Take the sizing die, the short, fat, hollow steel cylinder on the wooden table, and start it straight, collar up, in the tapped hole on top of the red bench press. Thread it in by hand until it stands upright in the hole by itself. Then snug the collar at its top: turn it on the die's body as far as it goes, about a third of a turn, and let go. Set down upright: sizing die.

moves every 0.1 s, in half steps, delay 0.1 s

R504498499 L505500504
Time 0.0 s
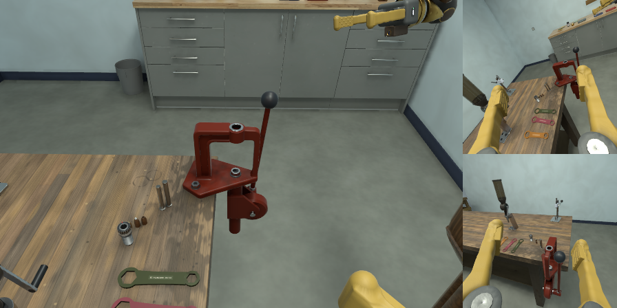C539 R561552424405507469473534590100e602485405 L532547280462507592591519536100e596526166

R506504500 L502502501
R506518500e483520494 L504516501e471498518
R504538501e482538496 L506536502e471518518
R504554501e482554498 L505554504e469534517
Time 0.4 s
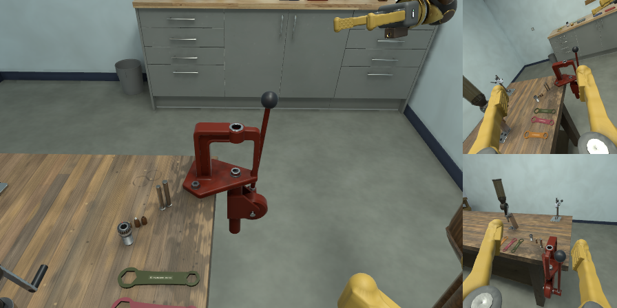C539 R561554423405507469473534590100e602485406 L532549280462507592591519536100e596526167

R504560501e483558501 L505562504e466538518
R504558499e484556499 L505558504e468536519
R504552499e483554494 L505552504e471532518
R506546500e482550490 L505546504e473530518
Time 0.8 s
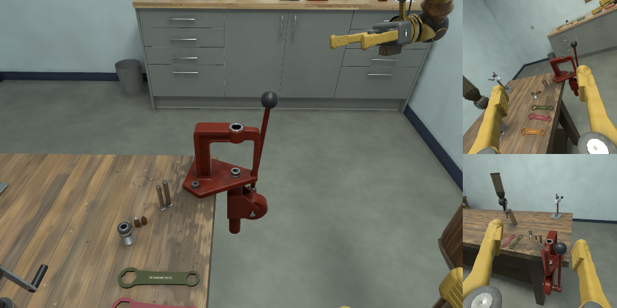C539 R561564423405507469473534590100e602495407 L532559280462507592591519536100e595535166

R506536502e483544482 L503536503e475524519
Le475508519
hold
hold
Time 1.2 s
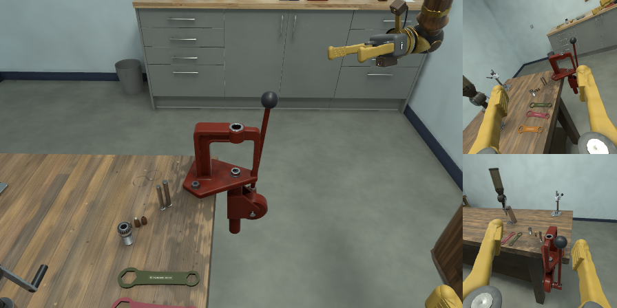C539 R561570424405507469473534590100e602502405 L531564280462507592591519536100e596543167

R504500499
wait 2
R488506492501500496500 L506500502
R470514481503502492496
R445522469506502489500
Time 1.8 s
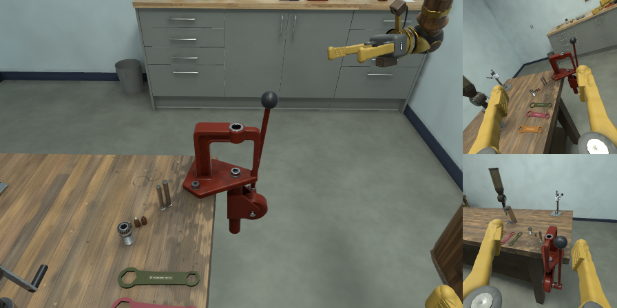C539 R561570423405507469473534590100e602502405 L532564280462507592591519536100e596543167

R426530458507504485496
R412536449510504482500e422494438
R406542442511506480497e413496426
R400544439512506479500e410500417
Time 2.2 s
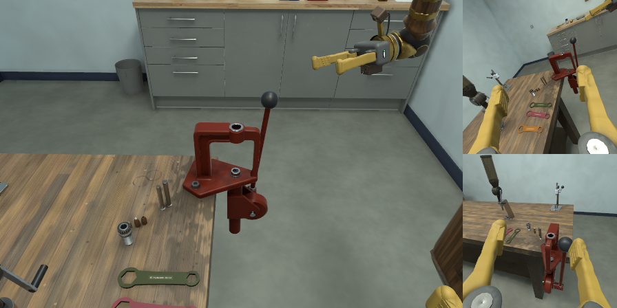C539 R549575417405515471477532592093e595500398 L532564280462507592591519536100e596543167

R399546438510506478497e414506412
R399546438510506478500e416510406
R399546438510506478497e417516402
R399546438510506478500e421522397
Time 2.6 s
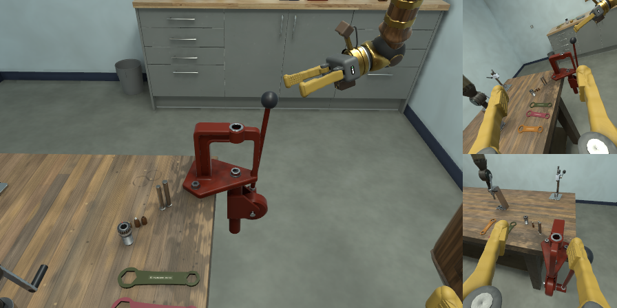C539 R531582407407529475484529594087e583500385 L532564280462507592591519536100e596543167

R399546438512506479497e425528396
R399546436512506479500e430534396
R399546438512506479497e434540397
R399548438510506478500e438548403
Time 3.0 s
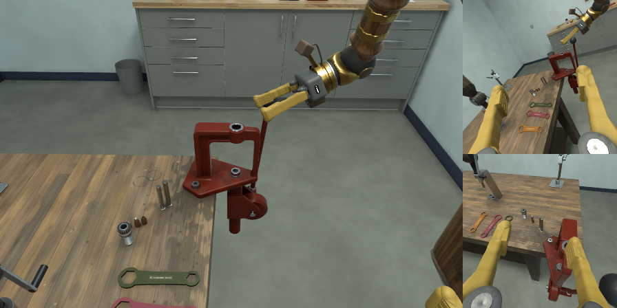C539 R513591396411542480490525596081e573502369 L532564280462507592591519536100e596543167

R399548438510506478496e444552409
R399548436509506480500e447558419
R399550436511506480497
R399552438511506480500e453558457
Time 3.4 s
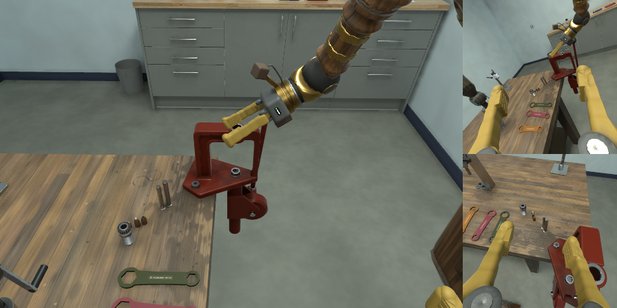C539 R495599386417554486496520598074e566508354 L532564280462507592591519536100e596543167

R399552438512506479497e455554483
R400552441512506479500
R404554440510506478497
R410562436510504478500
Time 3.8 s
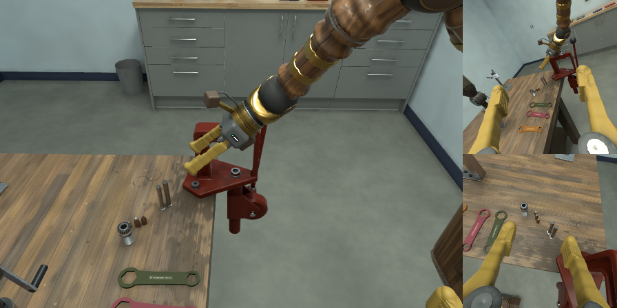C539 R478609376424565492501514599068e561514347 L532564280462507592591519536100e596543167

R420570437510504476497
R434564446509504480500e449580639
R436538464510504489500
R442518478508506496500
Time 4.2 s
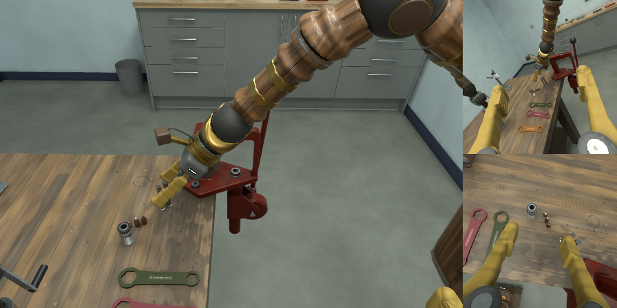C539 R463621364435576497505508600062e554523354 L532564280462507592591519536100e596543166

R449518487508506496497
R453536484507504492500
R455550478506504489500
R466552482506504489500
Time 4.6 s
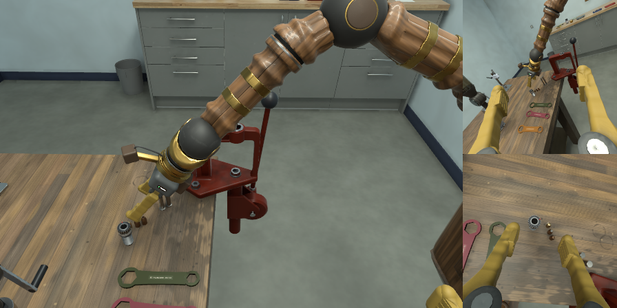C539 R452626361439579502508503600059e549535374 L532564280462507592591519536100e596543166

R482542490
R496524494
R504508495
hold
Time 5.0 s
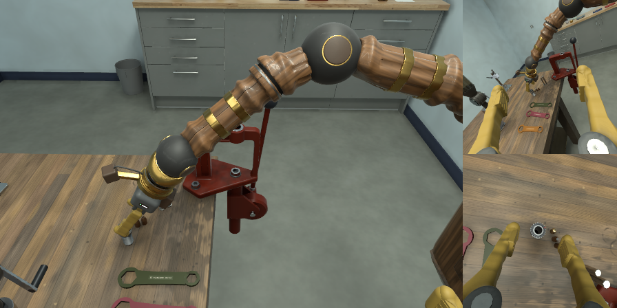C539 R446634359443582506510500600059e545549373 L532564280462507592591519536100e596543167

L505500504
hold
R510494495500500500500
hold
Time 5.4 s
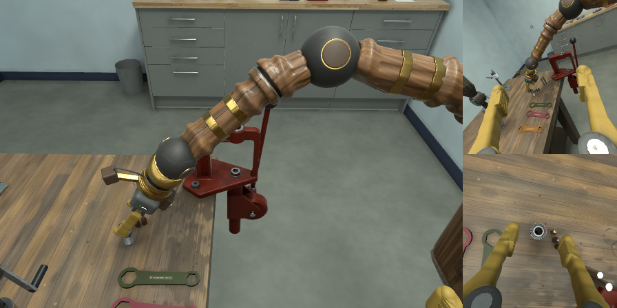C539 R446635359443582505510500600059e544549373 L532564280462507592591519536100e596543167

R508498496502500501496
R505508498
R501518496502500501497
R499526496
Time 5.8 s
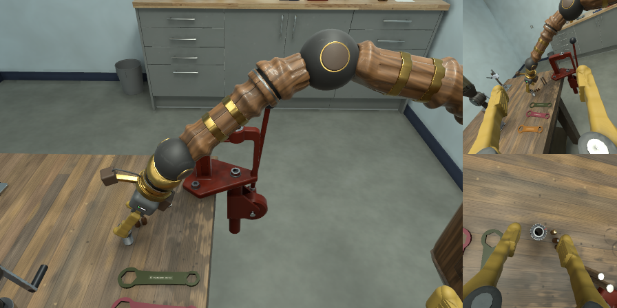C539 R445636359444582506510500599053e544550373 L532564280462507592591519536100e596543167

R499530497499502502496
R499534497
R501532496
R503526497
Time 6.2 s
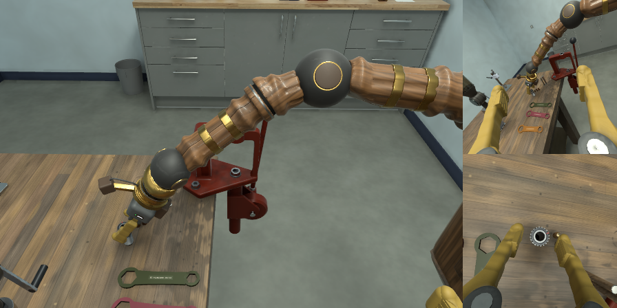C539 R443642359444583506511500599048e543557371 L532564280462507592591519536100e596543166

R508516496
hold
hold
hold
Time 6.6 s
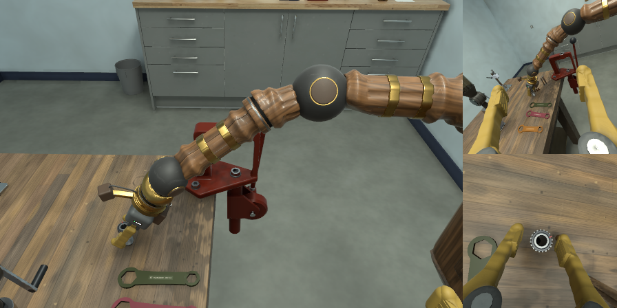C539 R441646359444582506511500599048e542563370 L532564280462507592591519536100e596543166

R516492497502500501495
hold
hold
hold
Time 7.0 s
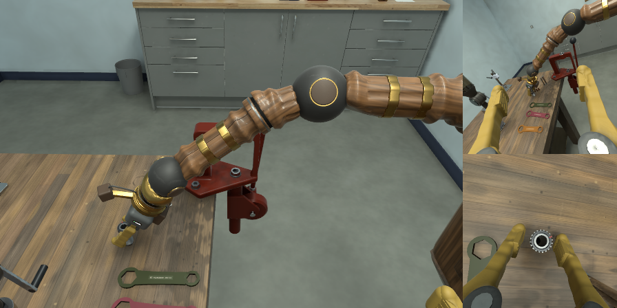C539 R441646359444583506511500599043e542564370 L532564280462507592591519536100e596543167

R516492497501500503460
R516492497501500503460
R516492495501500503467
hold
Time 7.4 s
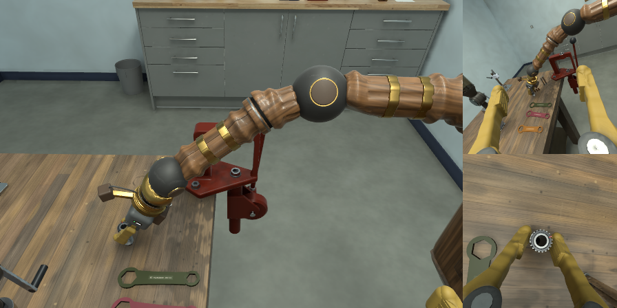C539 R441646359444582507512500599026e542564370 L532564280462507592591519536100e596543167

hold
hold
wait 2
R516490495
R518490496
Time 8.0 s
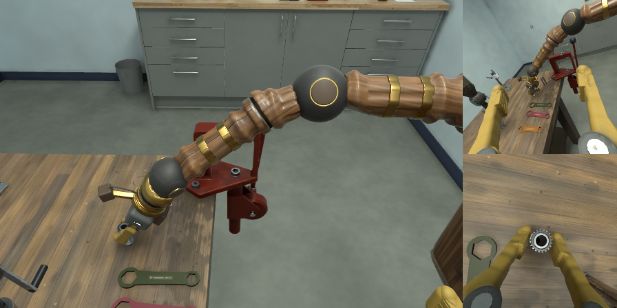C539 R441646359444582507512500599026e542563370 L532564280462507592591519536100e596543167

hold
hold
hold
hold
R516468497499502502500
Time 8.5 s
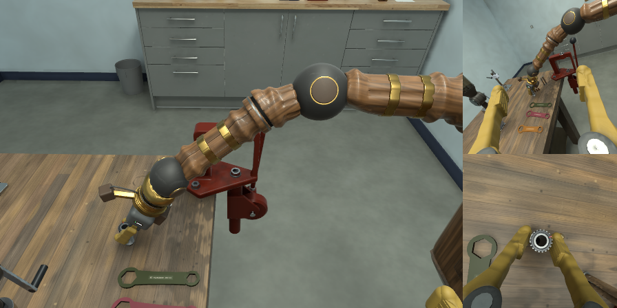C539 R442646359444582507512500599026e542563370 L532564280462507592591519536100e596543167

R518442498501506503500
R520412503501510503500
R527392507502514501500
R537378517500518500500
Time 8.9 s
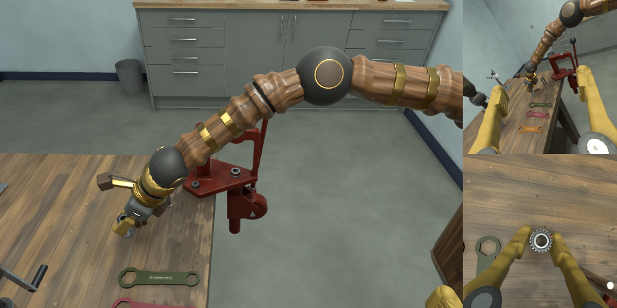C539 R443637360444582509516500599026e543556371 L532564280462507592591519536100e596543167

R549374525500518500500
R562378536500520500500
R573386546502520501500e533422520
R582398556502520501500e540424524
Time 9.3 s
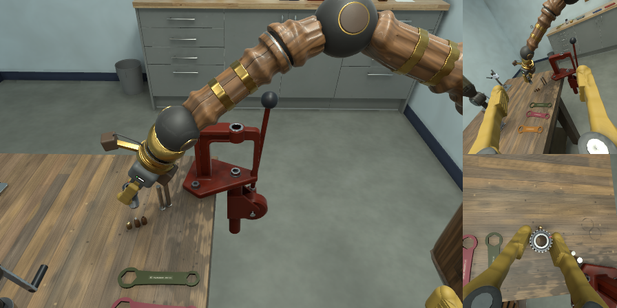C539 R450617365445582515526501597026e548537375 L532564280462507592591519536100e596543167

R591410563502520501500e545430528
R599424568500520500500e548440533
R604436573500520500500e552448534
R610450575501520498500
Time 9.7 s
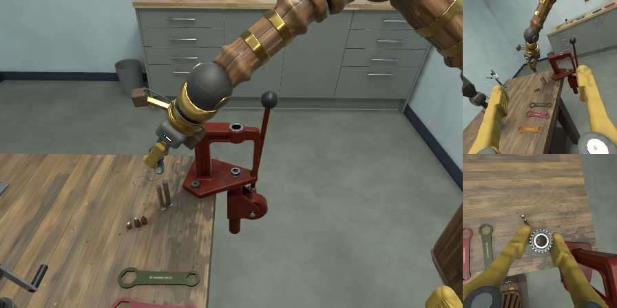C539 R464602375446582521537501593026e560519380 L532564280462507592591519536100e596543167

R613460579501520498500
R615470579501520498500
R616478582501520498500
R618488582501520498500
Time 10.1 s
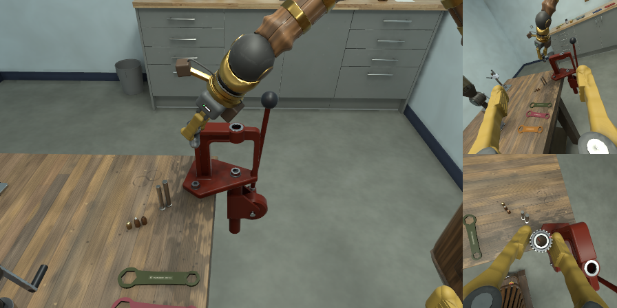C539 R482596388449582526547501588026e574507387 L532564280462507592591519536100e596543167

R616496582503520499500
R609502577502518501500e532488517
R597506569502516501500e523494512
R579506554501514498500e509500511
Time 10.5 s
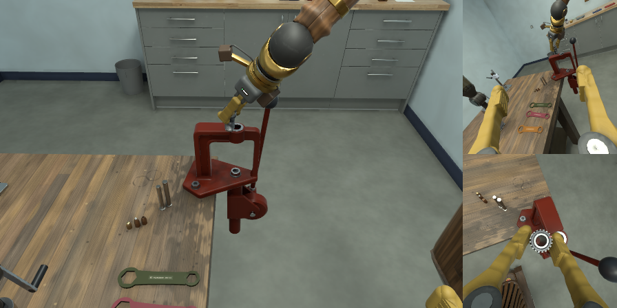C539 R500595402452582532556501583026e587500391 L532564280462507592591519536100e596543167

R559506539501510498500
R536504525
hold
hold
